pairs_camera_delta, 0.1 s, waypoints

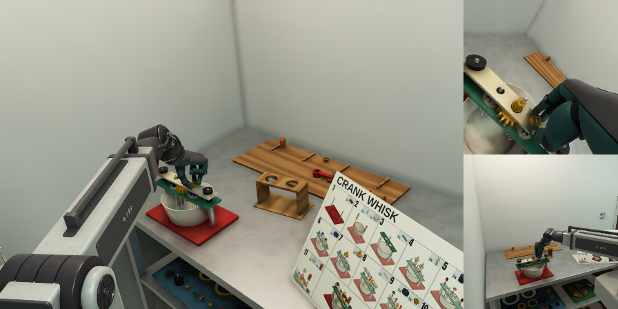R -113 82 1358, 14 86 49, 60 -47 65, 14, tips 14 32 122, 24 62 123, 6 60 122, -9 28 64, -18 31 56. Base. Camera 1701, -11 -88 -47

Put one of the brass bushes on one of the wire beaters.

position x=+0 y=+0 z=+0 grip=+2 thumb thumb_x=+0 thumb_y=-1 thumb_z=+0 index index_x=+0 index_y=+0 index_z=+0 middle middle_x=+0 middle_y=+1 middle_z=+0 ring ring_x=+1 ring_y=+0 ring_z=-1 little little_x=+2 little_y=+0 little_z=+0 | base forward=+0 left=+0 turn_left=+0.0
